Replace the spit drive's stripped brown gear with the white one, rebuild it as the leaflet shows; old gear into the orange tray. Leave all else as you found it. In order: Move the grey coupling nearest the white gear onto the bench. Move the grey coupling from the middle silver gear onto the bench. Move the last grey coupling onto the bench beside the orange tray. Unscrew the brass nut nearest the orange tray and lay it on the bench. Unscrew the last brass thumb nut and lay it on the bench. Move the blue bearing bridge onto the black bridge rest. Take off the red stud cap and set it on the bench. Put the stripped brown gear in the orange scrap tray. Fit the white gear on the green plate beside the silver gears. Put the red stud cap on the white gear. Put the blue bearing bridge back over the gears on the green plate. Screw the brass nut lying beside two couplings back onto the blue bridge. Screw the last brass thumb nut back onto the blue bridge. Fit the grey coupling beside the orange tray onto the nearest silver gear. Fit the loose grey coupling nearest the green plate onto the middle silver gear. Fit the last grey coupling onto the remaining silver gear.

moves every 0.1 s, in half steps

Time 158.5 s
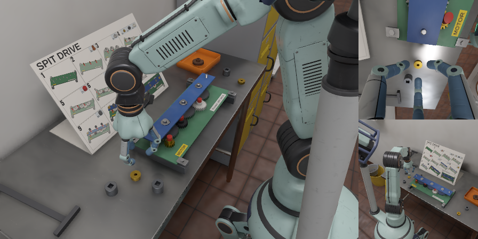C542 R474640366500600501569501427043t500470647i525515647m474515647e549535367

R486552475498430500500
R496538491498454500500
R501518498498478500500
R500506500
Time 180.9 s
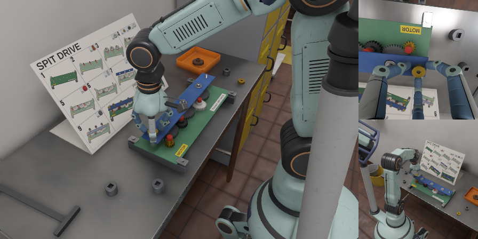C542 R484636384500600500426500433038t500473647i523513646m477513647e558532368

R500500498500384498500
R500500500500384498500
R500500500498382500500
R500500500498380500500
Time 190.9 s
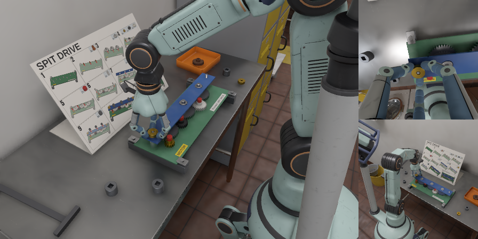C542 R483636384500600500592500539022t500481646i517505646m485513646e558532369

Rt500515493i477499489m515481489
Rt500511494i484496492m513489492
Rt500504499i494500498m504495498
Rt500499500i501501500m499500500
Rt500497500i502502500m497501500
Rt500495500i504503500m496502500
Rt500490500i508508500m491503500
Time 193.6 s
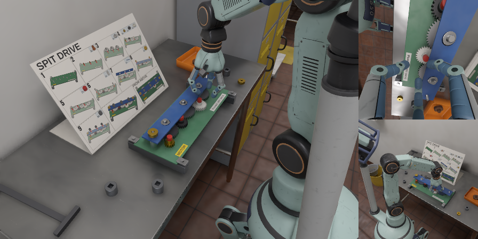C542 R527635435499600499427500568043t500470646i526514646m475515646e564531367

R573518586502408500500
R571516584502410500500
R573516584502408500500
R573518586502408500500
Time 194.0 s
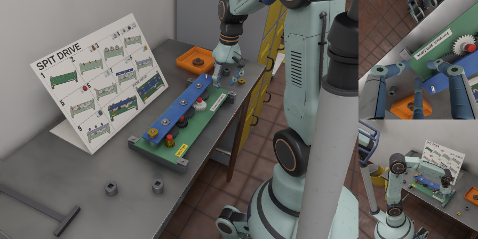C542 R543638454499600499400499506043t500470646i526514646m475515646e560533379

R573518586502410500500
R573518586502410500500
R570518582502410500500
R565524577502414500500
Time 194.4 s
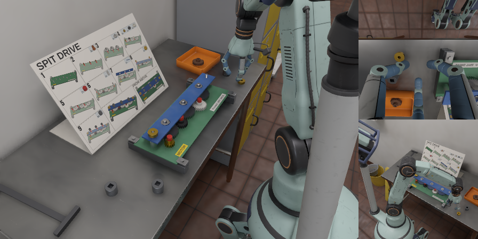C542 R558642472499600499418499442043t500470646i526514646m475515646e561538394

R557530567502424500500
R537532545502444500500
R517528521504466499500
R506516507503484497500
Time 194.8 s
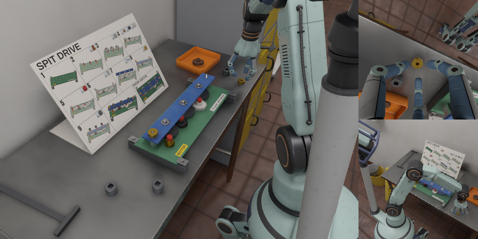C542 R565648480500600500444500417043t500470646i526514646m475515646e563543404

hold
R500502500500500500500
hold
hold
hold
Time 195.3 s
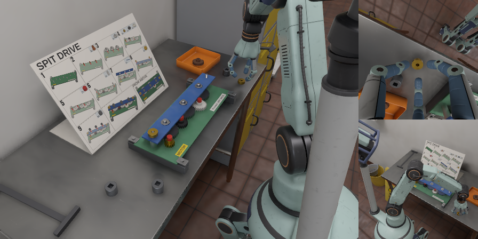C542 R565648480500600500445500417043t500470646i526514646m475515646e563543405

R500506502
R501514504
R500524502
R500530500t500504500i496499500m503497500
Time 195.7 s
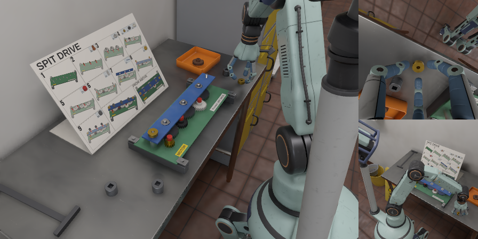C542 R565652480500600500445500417043t500470646i526514646m475515646e563544406

R500526500
R502520500t500504500m503498500
Rt500504500i497498500m504498500
R500504500t500504500i497498500m504498500
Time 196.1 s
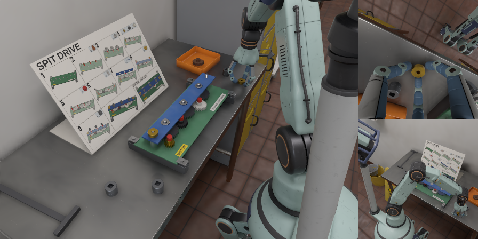C542 R566656480500600500445500417033t500476646i521513646m479512646e563545408

Rt500504500m504498500
Rt500504500i497498500m504498500
Rt500504500i497498500m504498500
Rt500499500m499500500
Rt500501500i499500500m501499499
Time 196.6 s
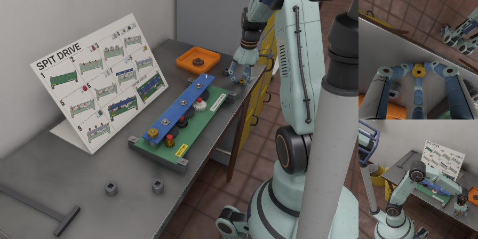C542 R565656480500600500445500417027t500479647i519511646m482511647e563545408

Rt500507497i493496496m509495495
Rt500512495i486492493m516491492
Rt500510496i489493494m513493494
R500498500t500510496i487492494m513493494
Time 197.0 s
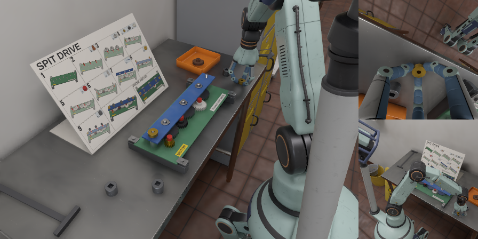C542 R565656480500600500445500417024t500481646i518510646m483509645e563545408

R500488500
R498476499500498500500
R486458493500490500500
R472442486500480500500
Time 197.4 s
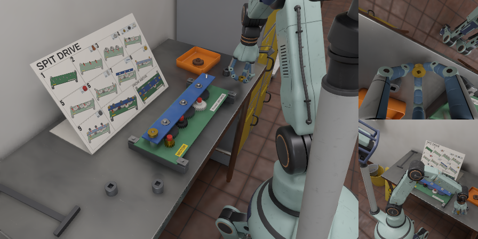C542 R564651480500600500448500415023t500481646i518510646m483509646e563543405

R451438474500472500500t500512495i485492492m515492493
R433444466500468500500t500513494i483491491m517491492
R421452461500468500500t500515493i481489489m519490490
R419460459498468500500
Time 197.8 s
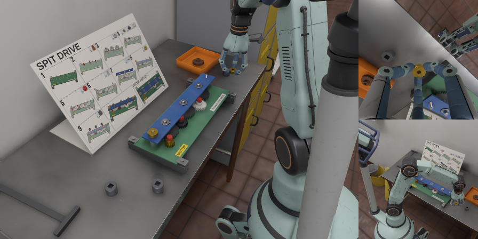C542 R551638473500600501468501405023t500481646i518510646m484509646e560539395

R419462459498468500500
R419462459499468502500
R425468462500470502500
R435476468500474500500
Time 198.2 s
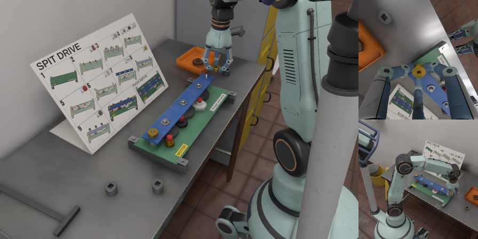C542 R534630464500600501491501400023t500481646i518510646m484509646e557536386

R456492479498482500500
R477506489499490502500
R491508496
hold
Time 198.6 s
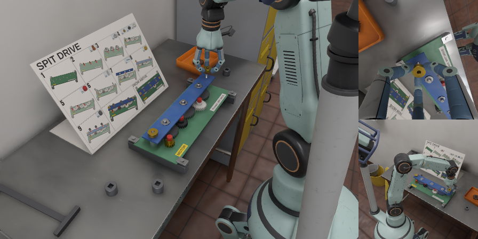C542 R527630460500600500501500400023t500481646i518510646m484509646e556536385

hold
hold
hold
R500502500
R498506500
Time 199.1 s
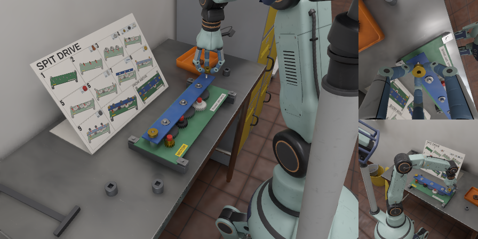C542 R527631460500600500501500400023t500481646i518510646m484509646e556536385

R498510500
R500510502m519491489
R500510500
R500510500
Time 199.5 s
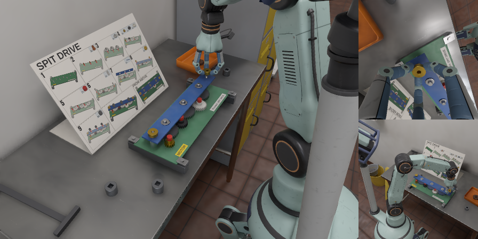C542 R527633461500600500500500400023t500481646i518510646m484509646e556536386

hold
hold
hold
R500506500
R500510500500508498500
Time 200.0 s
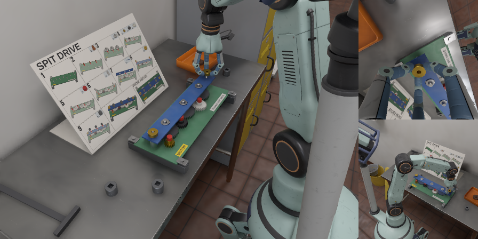C542 R527634461500600500500500400023t500481646i518510646m484509646e556537387

R500508500500548498500
R500502500500594500500
R502500500500614500500
R502500500500618500500
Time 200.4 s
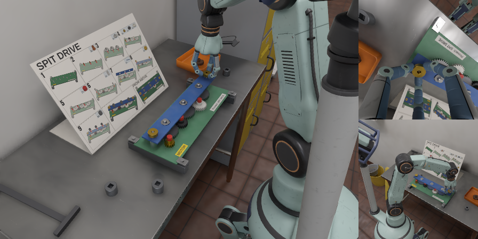C542 R527635461500600500446500416023t500481646i518510646m484510646e555537387

R502500500500618500500
R502500500500618498500t501514493i480491489
R502500500500618498500
R502500500502620500500
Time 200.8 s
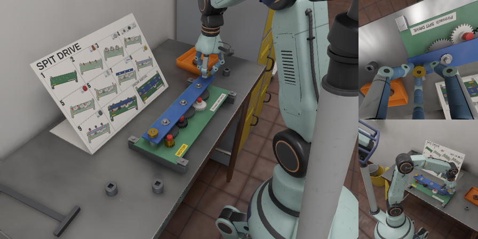C542 R527635461500600499401500490023t500482646i518510646m484510646e556537387

R500500498502616500500
R500500498500618500500
R500500500500620500500
R500500498500618498500
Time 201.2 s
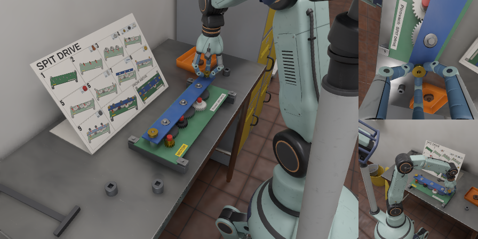C542 R527635460500600500430500571023t500481646i518510646m484510646e556537387

R500500498500616498500
R500500500500618500500
R498500500502618500500
R498500500502618500500
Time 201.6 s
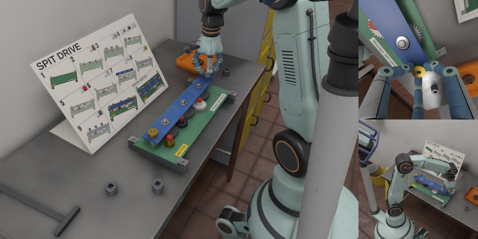C542 R527635460500600500510500600023t500481646i518510646m484510646e556537387

R498500500502620500500
R498500500500618500500
R498500500500618500500
R498500500500618498500
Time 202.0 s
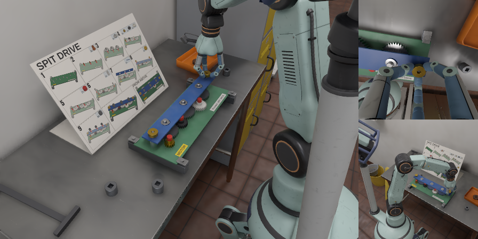C542 R527635460499600500584500555023t500481646i518510645m484510646e556537387

R499500502500618498500
R500500502502620500500
R500500502502618500500
R500500502500610498500t501511495i485492493m515494493
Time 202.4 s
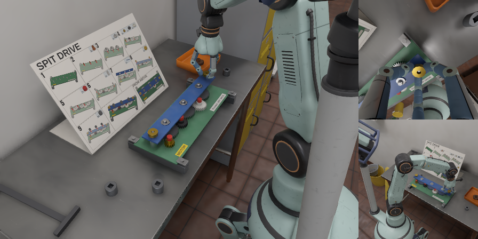C542 R527635460500600500595500469023t500482646i517510645m484510646e556537387

R500500502500570498500t500504499i495497498m505498498
R500500500500524500500t500499500i501501500m499500500
Rt500497500i503502500m497501500
Rt500496500i503502500m496502500
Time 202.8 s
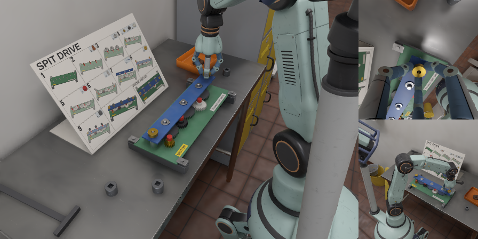C542 R527635460500600500581500442027t500479646i519511646m482511646e555537387

hold
Rt500497500
Rt500497500m498501500
R500500500500492500500i501500500
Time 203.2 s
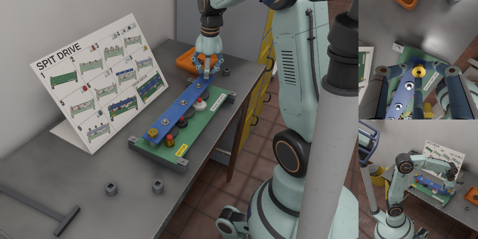C542 R527635460500600500581500442034t500476646i521513646m479512646e555537387

R500500500500450500500
R500500500500406500500t500499500m499501500
R501500498500386500500
R501500498500382502500
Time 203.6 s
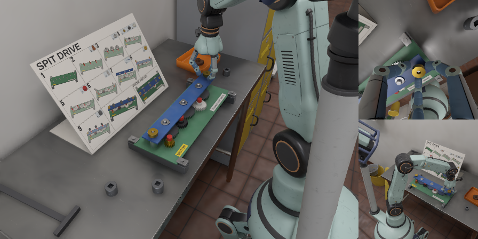C542 R527635460500600500600500496036t500474646i522513646m477513646e556537387

R500500500499382502500
R500500500498382500500
R502500501500384500500
R502500500500382500500
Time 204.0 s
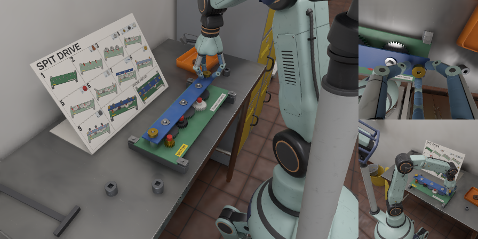C542 R527635460500600500566500575036t500474646i522513646m477513646e556537387

R502500500498382500500
R500500500498382500500
R500500502500380500500
R500500502500382502500
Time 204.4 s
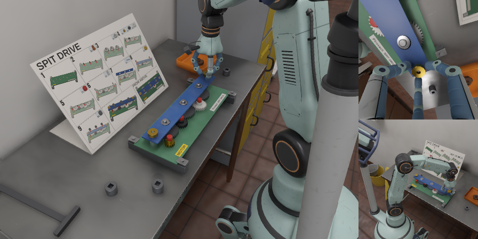C542 R527635460500600500482500598036t500474646i522513646m477513646e556537387

R500500500498384500500
R500500500498384500500
R498500500498380500500
R500500502500380500500
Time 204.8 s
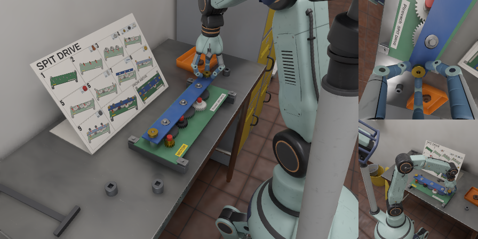C542 R527635460500600500413500549036t500474646i522513646m477513646e556537387

R500500502500382500500
R500500500500384500500
R498500499499384502500
R500500498499382502500
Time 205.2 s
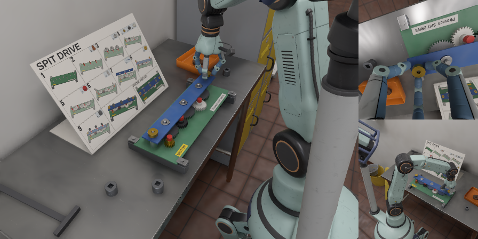C542 R527635460500600500407500463036t500474646i522513646m477513646e556537387

R500500500500382500500
R500500500500384500500t500504500i497498500m504498500
R500500500500380500500
R500500500500388500500t500504500i497498500m504498500
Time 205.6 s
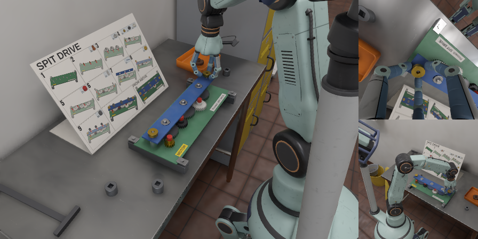C542 R527635460500600500471500404031t500477646i520511646m480512646e556537387

R500500500500432500500t500504500i496498500m504497500
R500500500500478500500t500504500
Rt500499500i496498500m504497500
R500500500500500500500t500503499i496498498m504497498
Rt500509496i489494494m512493494
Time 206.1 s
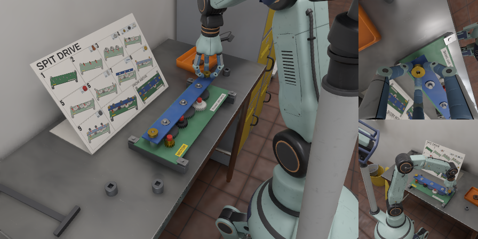C542 R527635460501600500501500400026t500478647i518510647m482510647e556537387

R500500500500508500500t500516493i482490490m519490489
R500500500500550500500t500516492i481489489m520489488
R500500500500594500500t500515493
R500500500500614500500i481491490m518488489
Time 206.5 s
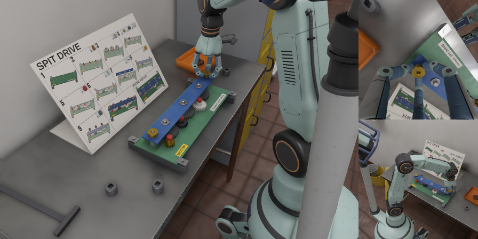C542 R527635460500600500464500407023t500481646i518508646m484511646e556537387

R500500500502616500500
R500500500502616500500
R500498500500616500500
R500498500500618500500
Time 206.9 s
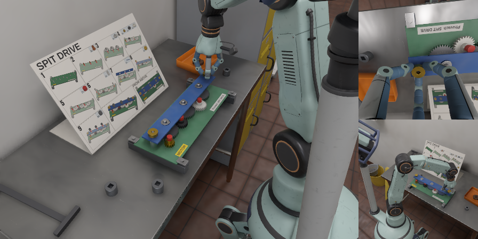C542 R527635460500600500406500467023t500481646i518508646m484511646e556537387

R500500500500620498500
R500500500500616500500i480492489m517487489
R500500500500618500500
R500498500500620500500
